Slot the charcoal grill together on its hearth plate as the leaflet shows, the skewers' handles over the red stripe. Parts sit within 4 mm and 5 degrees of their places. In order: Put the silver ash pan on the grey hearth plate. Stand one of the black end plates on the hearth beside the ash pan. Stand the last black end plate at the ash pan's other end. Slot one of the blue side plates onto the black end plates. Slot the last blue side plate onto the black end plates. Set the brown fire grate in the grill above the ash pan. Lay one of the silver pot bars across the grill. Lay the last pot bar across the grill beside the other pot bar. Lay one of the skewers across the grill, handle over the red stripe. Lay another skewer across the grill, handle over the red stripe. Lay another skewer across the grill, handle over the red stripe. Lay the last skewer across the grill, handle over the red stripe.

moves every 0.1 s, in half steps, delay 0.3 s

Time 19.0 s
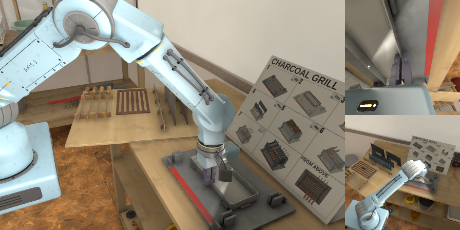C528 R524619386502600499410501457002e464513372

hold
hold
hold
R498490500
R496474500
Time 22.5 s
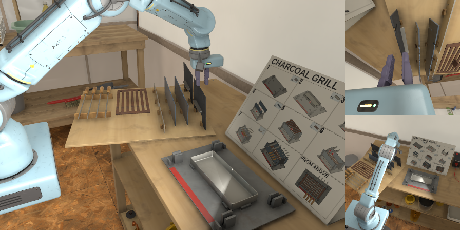C528 R523586472506600501401506485018e461508424

R503530510
R504516506
R502508502
hold
hold
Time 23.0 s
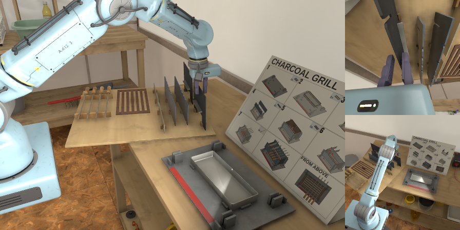C528 R523596477506600501401506485018e464514427

R500498500502500500482
hold
R500500500
hold
hold
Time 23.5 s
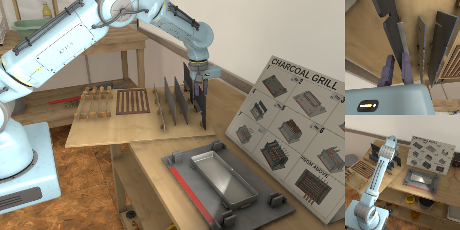C528 R523596477506600502401506485012e464514427

hold
R500500502
R500490502
R500478500
R501454492500502498500
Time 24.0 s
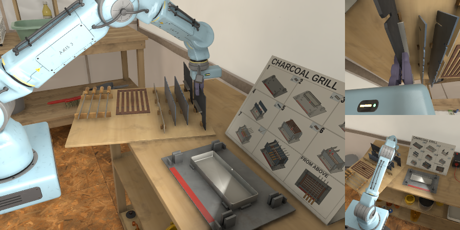C528 R523596477505600502401505485002e464514427

R504438476500508498500
R512446445500518500500
R518470413500526502500
R521486397500532502500
R521492395500534502500
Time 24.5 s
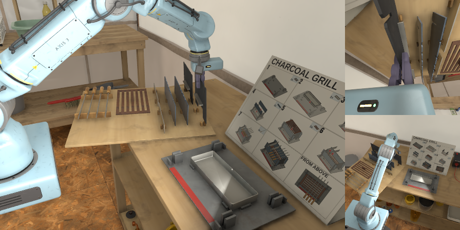C528 R524586471506600501401506492002e461508423

R521494397500532502500
R521494395500532502500
R519492397500534502500
R519494395500534502500
R521496395500532502500
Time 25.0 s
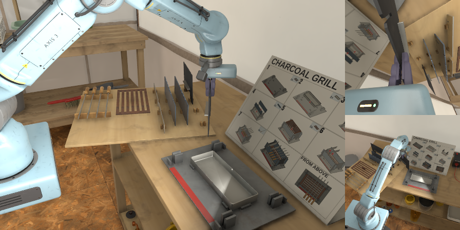C528 R530584443504600500403504522002e460503410

R521494397500532502500
R521494399500532500500
R521494397500532500500
R521494395500534502500
R519494399500532502500e509516453
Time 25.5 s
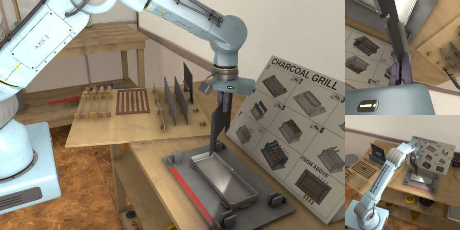C528 R535583415502600499414502551002e460503398

R521494397500532500500e509518453
R521494395502534500500
R521494397502534502500
R519496397500532502500
R519502405500530500500
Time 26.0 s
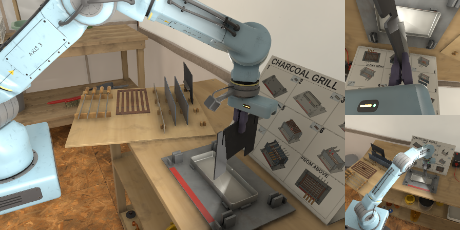C528 R541583387501600500434501575002e463507386

R516506419500526500500
R512510449500516500500
R506514470500510500500
R503508490
R500502498
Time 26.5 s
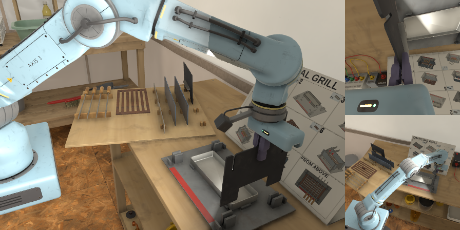C528 R546584364499600500455499589002e467516377

hold
hold
R498504502
R498514502
R498518502
R498520500
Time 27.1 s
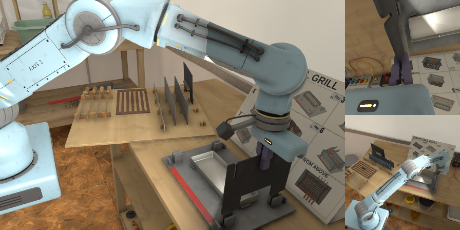C528 R546586363500600500457499590002e468517376

R498526500
R500534500
R500526500
R500514500
R498504500
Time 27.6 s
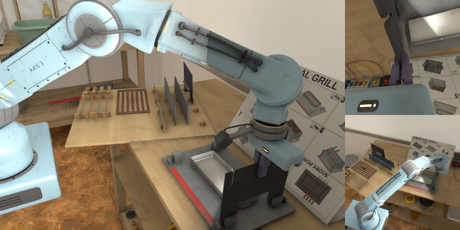C528 R545593363500600500457499590002e469519376

hold
hold
hold
R500502500500500500512
hold
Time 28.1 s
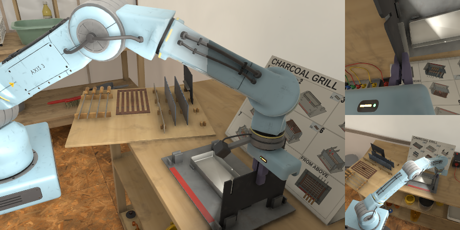C528 R545596363500600501457499590002e469519375

hold
hold
R500490502
R498474504
R497450510500502500500
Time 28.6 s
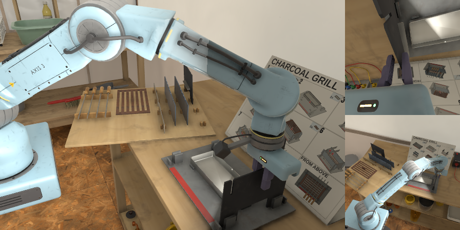C528 R545596363500600501457499590018e469519375

R494426522500508502500
R491432547500516504500
R484464579500524506500
R483488599500530506500
R480496609499534508500
